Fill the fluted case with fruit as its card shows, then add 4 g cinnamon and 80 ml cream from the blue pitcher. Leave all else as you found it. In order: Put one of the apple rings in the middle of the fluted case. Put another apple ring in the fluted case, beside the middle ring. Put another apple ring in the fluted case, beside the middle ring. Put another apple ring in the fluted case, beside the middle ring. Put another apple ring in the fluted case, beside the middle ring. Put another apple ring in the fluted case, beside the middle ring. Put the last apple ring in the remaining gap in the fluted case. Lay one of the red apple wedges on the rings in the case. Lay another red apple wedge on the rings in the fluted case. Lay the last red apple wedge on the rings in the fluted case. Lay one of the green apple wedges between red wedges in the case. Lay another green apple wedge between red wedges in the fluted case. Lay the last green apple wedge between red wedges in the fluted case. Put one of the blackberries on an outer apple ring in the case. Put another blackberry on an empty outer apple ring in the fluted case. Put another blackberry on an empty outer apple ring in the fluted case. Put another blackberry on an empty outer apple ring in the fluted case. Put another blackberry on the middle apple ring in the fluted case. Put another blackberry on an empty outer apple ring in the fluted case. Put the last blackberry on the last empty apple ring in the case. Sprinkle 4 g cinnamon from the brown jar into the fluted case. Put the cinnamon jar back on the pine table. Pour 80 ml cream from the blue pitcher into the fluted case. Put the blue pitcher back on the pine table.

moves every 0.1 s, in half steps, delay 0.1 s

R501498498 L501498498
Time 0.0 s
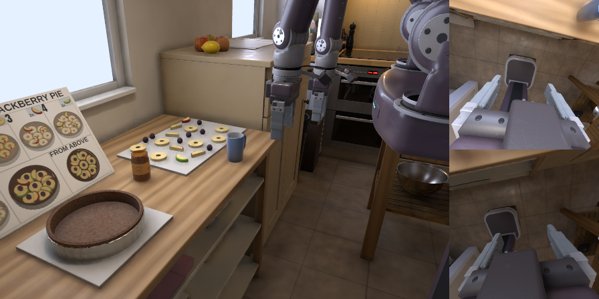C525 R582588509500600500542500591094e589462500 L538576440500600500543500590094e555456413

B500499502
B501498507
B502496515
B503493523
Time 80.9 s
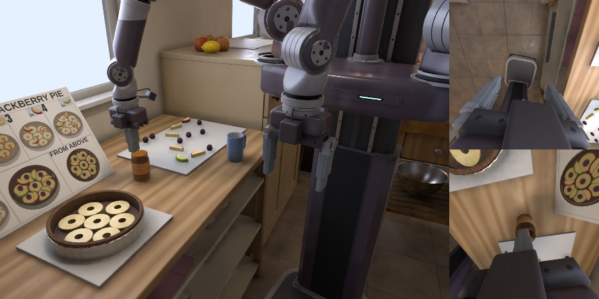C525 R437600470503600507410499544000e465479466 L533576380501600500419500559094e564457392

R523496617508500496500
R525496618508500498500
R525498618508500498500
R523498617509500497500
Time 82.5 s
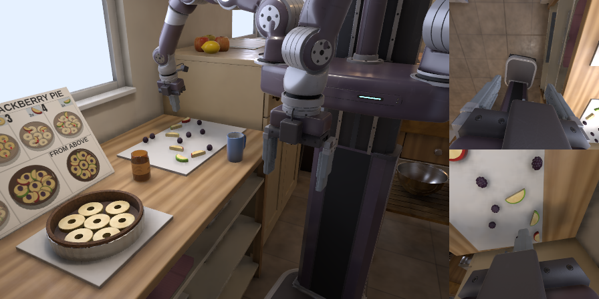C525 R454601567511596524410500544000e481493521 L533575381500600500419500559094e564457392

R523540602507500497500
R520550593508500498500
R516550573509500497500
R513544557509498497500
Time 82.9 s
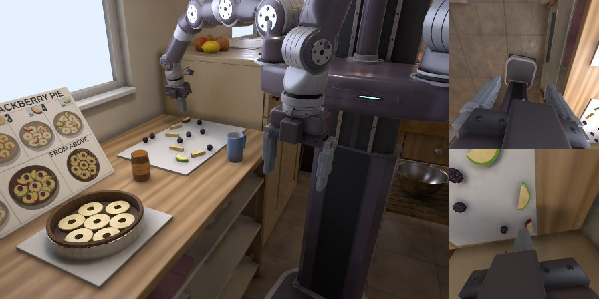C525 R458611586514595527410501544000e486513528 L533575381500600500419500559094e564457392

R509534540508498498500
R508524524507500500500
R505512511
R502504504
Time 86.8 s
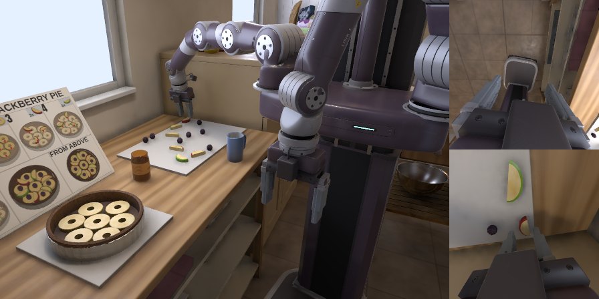C525 R459616592511597524410500543038e489526531 L533593381501600500419500559094e564474392

R504528505
R502524501
R501518498
R502510497
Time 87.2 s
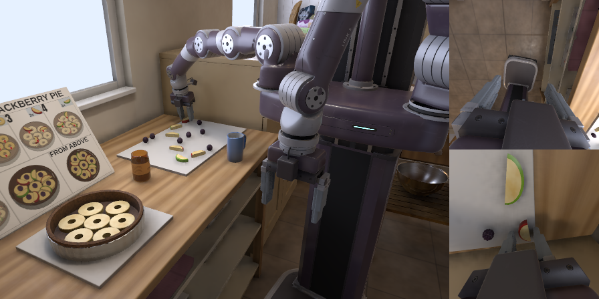C525 R459622593511597523409501542038e489532531 L533593381501600500419500559094e564474392

hold
hold
hold
R501498498500500500480
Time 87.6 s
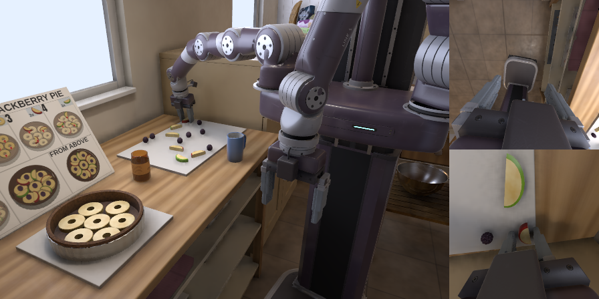C525 R459623593511597524409500542038e489533531 L533593381501600500419500559094e564474392

hold
hold
hold
R501498498500500500496
hold
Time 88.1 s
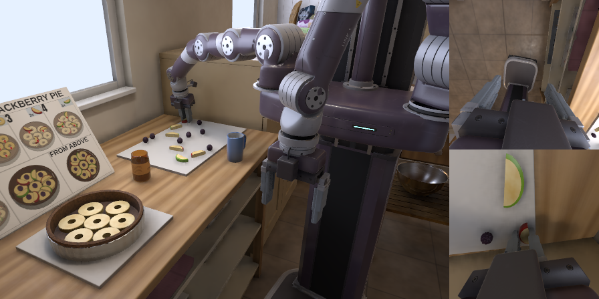C525 R459623593511597524409500542021e489534531 L533593381501600500419500559094e564474392

hold
R503478495
R503456492500498500500
R503432478500494500500
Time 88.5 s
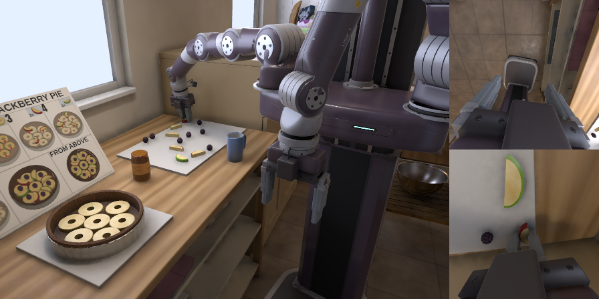C525 R459621593511596524409500541021e489527531 L533593381501600500419500559094e564474392

R503422459500488500500
R505430431498482499500
R505450410498480499500
R505472395498478499500
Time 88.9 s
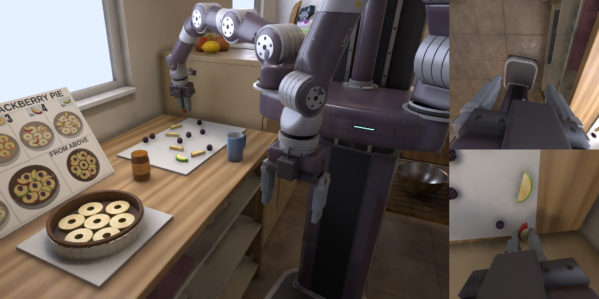C525 R460607582508596526405500532021e488502526 L533593381501600500419500559094e564474392

R504488390497476501500
R506498391497478501500
R506500391498478499500
R506500391498478499500
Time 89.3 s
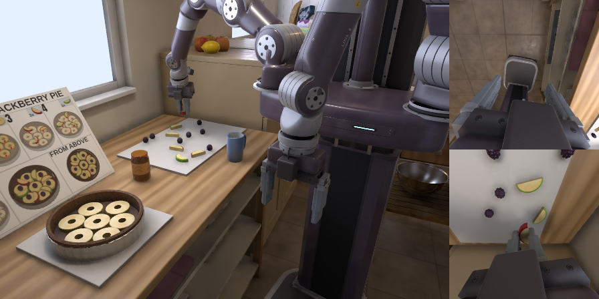C525 R461604560504596527401499516021e486490516 L533593381501600500419500559094e564474392

R505500388498476499500
R505500388498476499500
R505500388498476499500
R507500389497478501500
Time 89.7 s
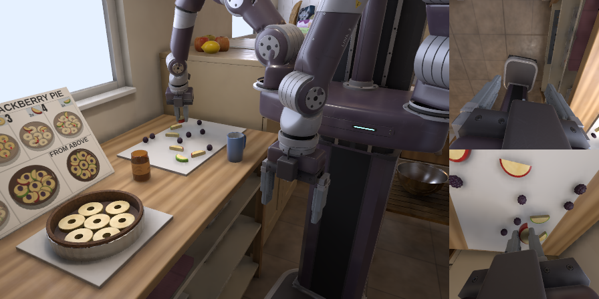C525 R462604536500596527400500499021e484484503 L533593381501600500419500559094e564474392

R507500389499478502500
R507500389500478500500
R505500388498476499500
R501500387497476501500
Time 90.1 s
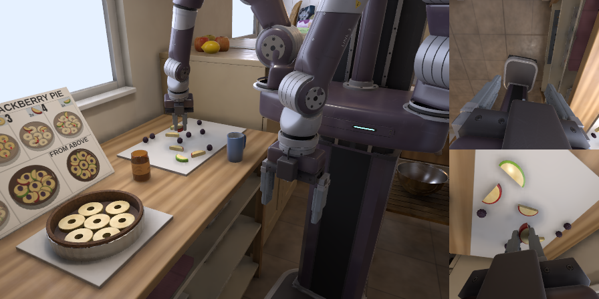C525 R463604513496596527402500483021e486482487 L533593380501600500419500559094e564474392

R498500388497476501500
R493500389497478501500
R488500388498478499500
R484500388498476499500
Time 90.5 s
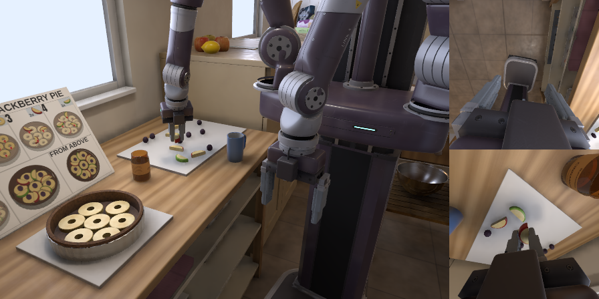C525 R462604490491596525406500466021e487482471 L533593380501600500419500559094e564474392

R480500390497476501500
R477500391497478501500
R475500390497478501500
R475500390499476502500
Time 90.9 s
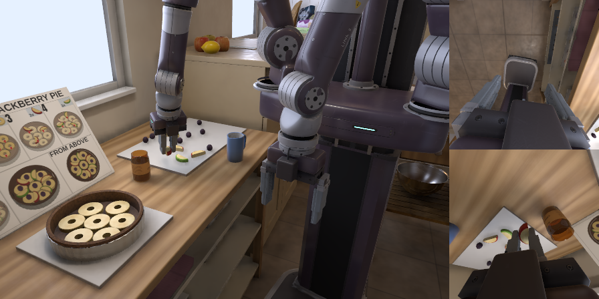C525 R458604467488597523413501451021e484482455 L533593380501600500419500559094e564474392

R474498391499476502500
R474498391498476499500
R475498390498476499500
R475498390497476501500
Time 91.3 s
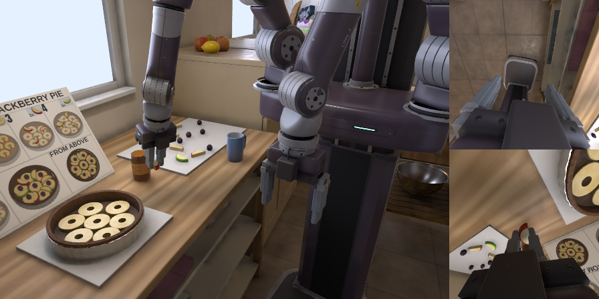C525 R452604444484596521423501437021e483483440 L533593380501600500419500559094e564474392

R474498391497478501500
R475500390499478502500
R477502391499476502500
R478506393498476499500
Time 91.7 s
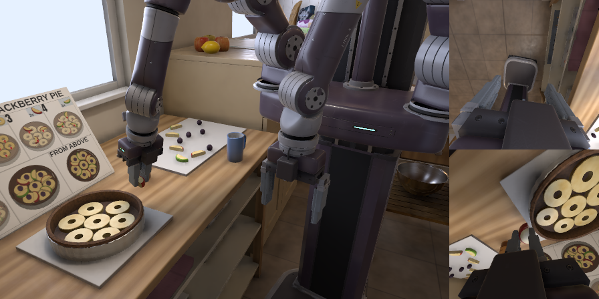C525 R446605421481596518434501425021e483487428 L533593380501600500419500559094e564474393

R480510400498476499500
R486514413499476502500
R490516428499478502500
R493516450497480501500
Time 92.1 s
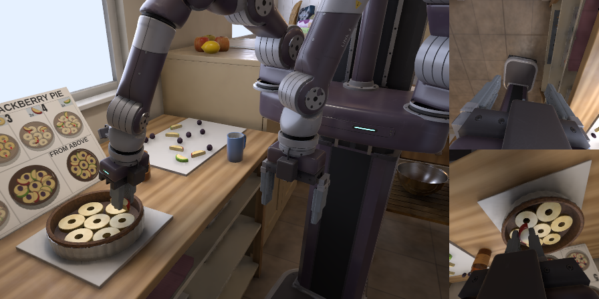C525 R442607402478597514448501415021e484495419 L533593380501600500419500559094e564474393

R498512467497484501500
R499506483
hold
hold
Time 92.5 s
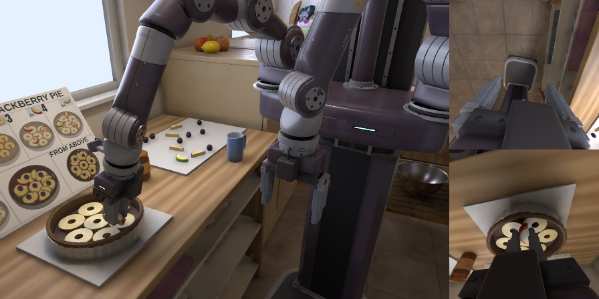C525 R441610396477597511456500410021e484497417 L533593380501600500419500559094e564474393

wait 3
R503498502
hold
R503498502
hold
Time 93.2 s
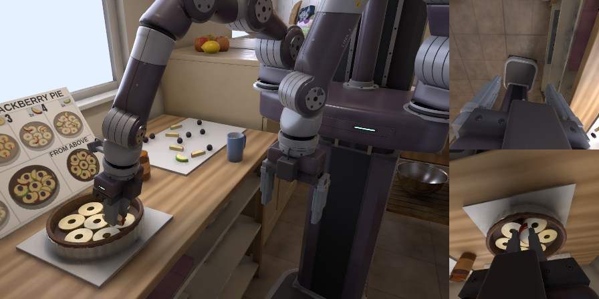C525 R441610396477597511456500410021e484497417 L533593380501600500419500559094e564474393

hold
R501514506
R499528509
R498524506
R502512501500500500514
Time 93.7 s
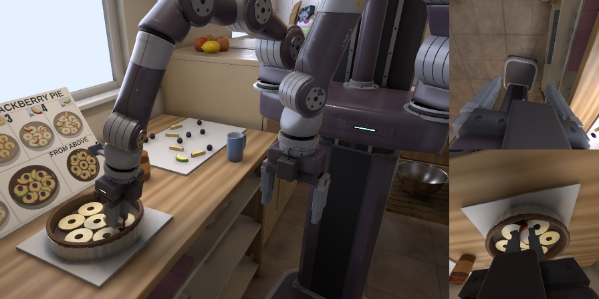C525 R441614397477597512456500410021e482500417 L533593380501600500419500559094e564474393

R504504501500500500509
hold
hold
R502494501
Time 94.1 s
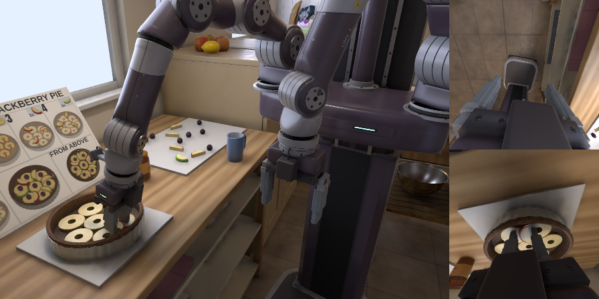C525 R441615397477597511456500410030e482501417 L533593380501600500419500559094e564474393

R502478501
R503460502500502500500
R506440513500514500500
R508430532498530499500
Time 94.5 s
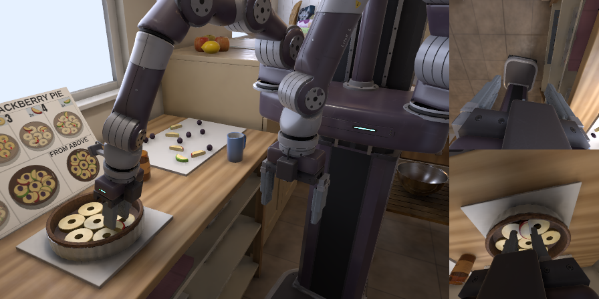C525 R441611397477597511455500411030e483498417 L533593380501600500419500559094e564474393

R512446561497548498500
R515470585498558496508
R518488599496562495500
R519496602496564495500
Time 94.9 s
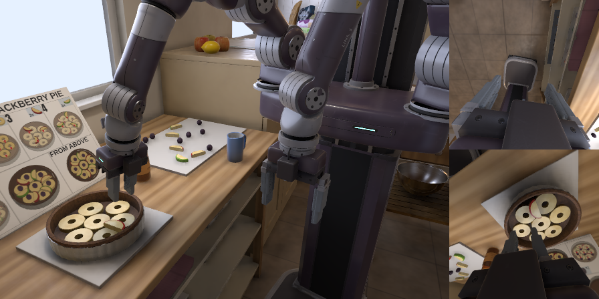C525 R443600411484597516426499432038e483486427 L533593380501600500419500559094e564474393

R519498602496564495500
R519498602497564498500
R520500600497564498500
R520498600497564498500
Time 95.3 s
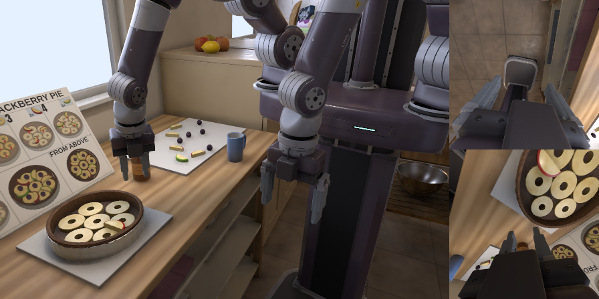C525 R447600432495598518404499473038e479482439 L533593380501600500419500559094e564474392

R518498599496562499500
R518498599496562499500
R520498600496564499500
R518498599496564502500
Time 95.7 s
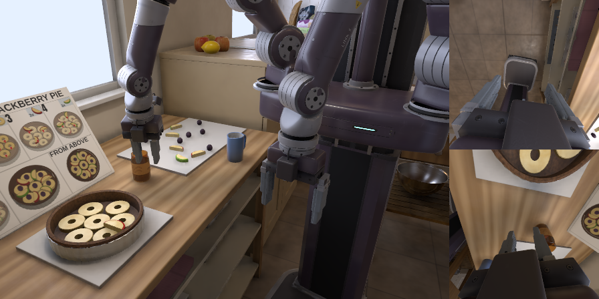C525 R450600451502599515401500514038e477480450 L533593380501600500419500559094e564474392

R516498598496564502500
R518498596496562502500
R515498597498562503500
R516498598498562503500
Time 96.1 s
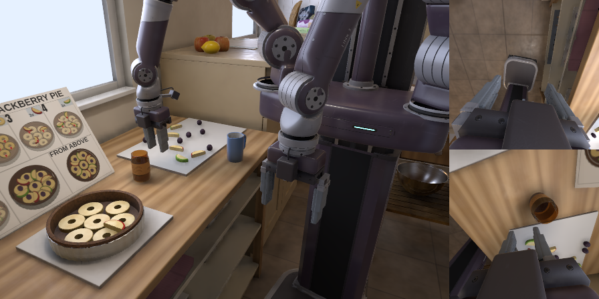C525 R453600473507599508421501562038e477479471 L533593380501600500419500559094e564474392

R516498598498562503500
R516500598499562504500
R515508597499562504500
R513520593499562504500
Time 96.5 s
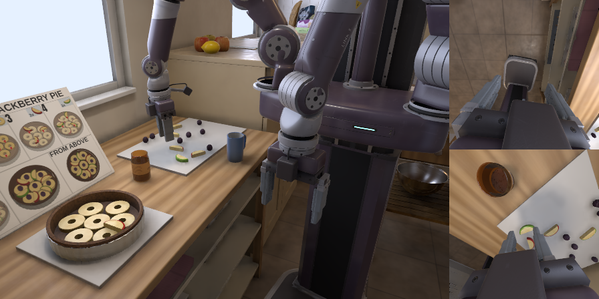C525 R456601494507600502457501590038e479480487 L533593380501600500419500559094e564474392

R511536584501562506500
R510550574501564506500
R509552559501562506500
R506546545503562507500
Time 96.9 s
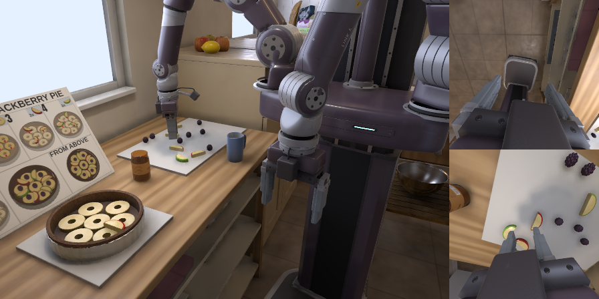C525 R458609511504600499502501600038e479488500 L533593381501600500419500559094e564474392

R503532531503554507500
R503520521502540504500
R502510511503522502500
hold
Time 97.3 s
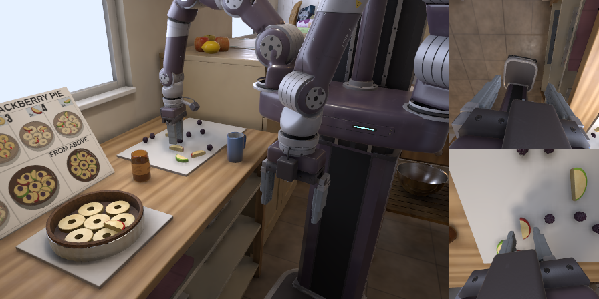C525 R458616517501600499536500593038e479493504 L533593381501600500419500559094e564474392

hold
hold
hold
R503512502
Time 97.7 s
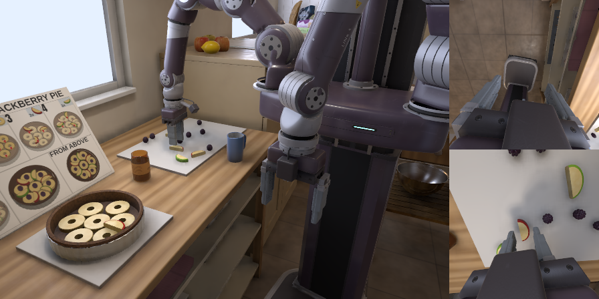C525 R458616517500600500538500593038e479493504 L533593381501600500419500559094e564474392

R507524504
R506528502
R503524499499498502500
R503516499
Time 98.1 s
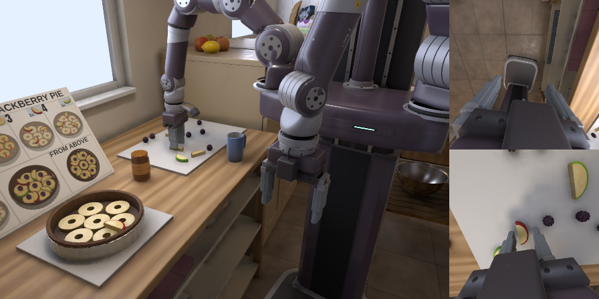C525 R459621518500600500537500593038e478498505 L533593381501600500419500559094e564474392

R502508501500500500481
hold
R501500498
R503500499500500500495
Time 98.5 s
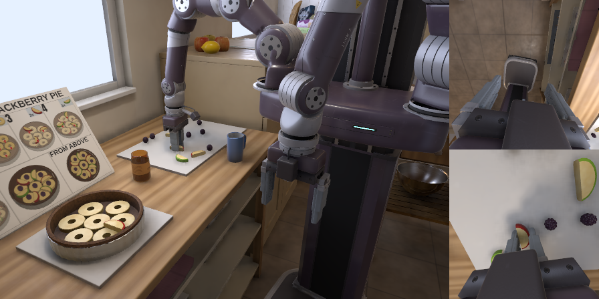C525 R459623518500600500537500593021e478499506 L533593381501600500419500559094e564474392

hold
hold
R503496499
R503480499
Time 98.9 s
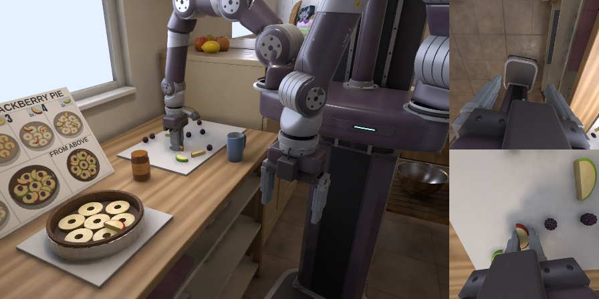C525 R459623518500600500537500593021e478499506 L533593381501600500419500559094e564474392

R501456498500498500500
R501430496500488500500
R501412488500476500500
R494408469500464500500
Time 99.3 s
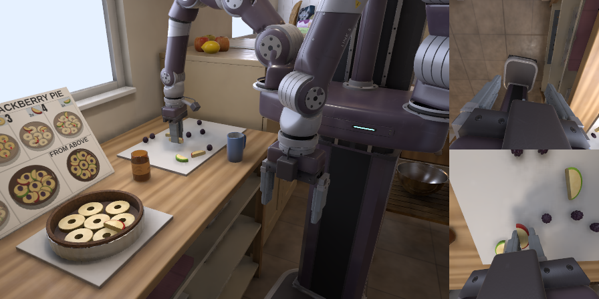C525 R459610517500600500529500596021e482488502 L533593381501600500419500559094e564474392

R486414449500454500500
R477436427499452497500
R470460408499452497500
R467482398498450499500
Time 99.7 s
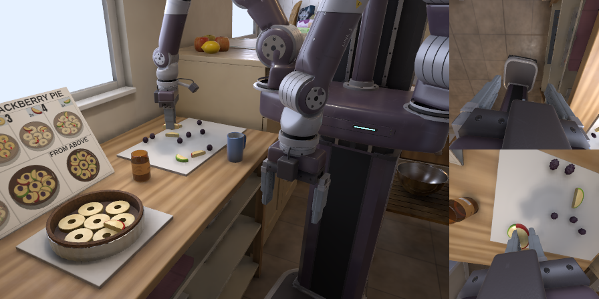C525 R454596502500600501495499600021e483476490 L533593381501600500419500559094e564474392

R468494397497450501500
R469498395497452501500
R469496395497452501500
R468498394497450501500
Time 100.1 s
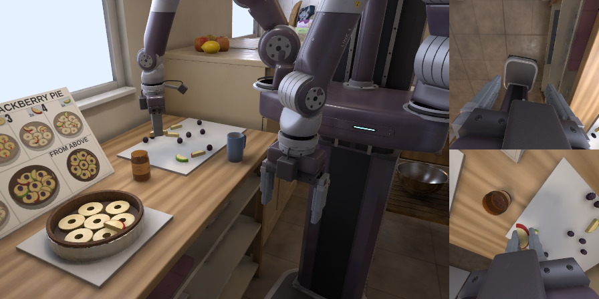C525 R447596481501600501460500592021e479476476 L533593380501600500419500559094e564474392

R468498394497450501500
R469498395499452502500
R468498397499452502500
R468500397497450501500
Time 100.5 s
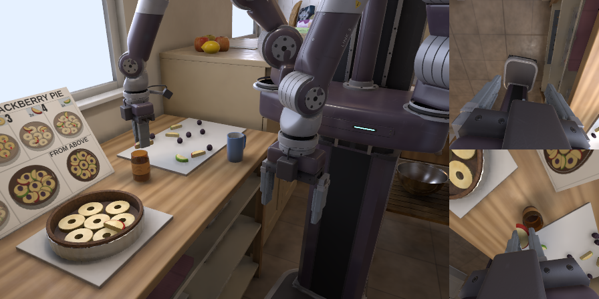C525 R440596459500600501431499572021e476479462 L533593380501600500419500559094e564474392

R468500394497450501500
R469506395497452501500
R470516398499452502500
R471528403499450502500
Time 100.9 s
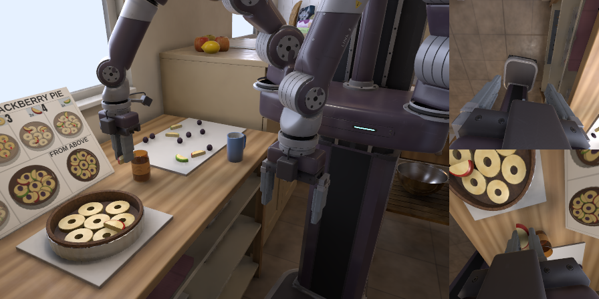C525 R433598437501600501410500543021e474485449 L533593380501600500419500559094e564474392

R474538410497450501500
R477540427497452501500
R483538443499452502500
R490528462499458502500
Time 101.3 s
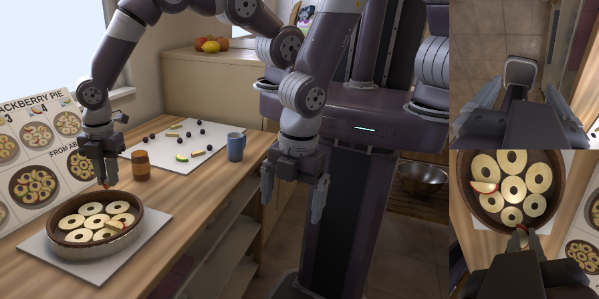C525 R428606421501600501400501508021e470496439 L533593380501600500419500559094e564474393

R495520475499468502500
R499510487499482502500
hold
hold
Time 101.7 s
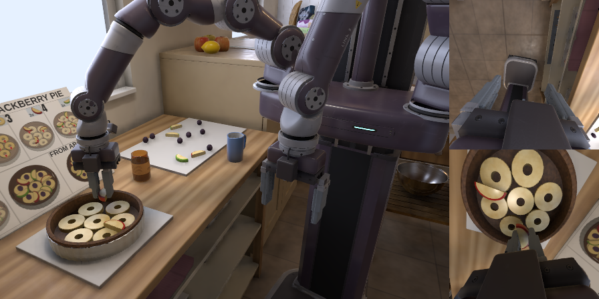C525 R427609418500600500400500493021e470500437 L533593380501600500419500559094e564474393

R502498501
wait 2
R500506500
R498516499
R500520500
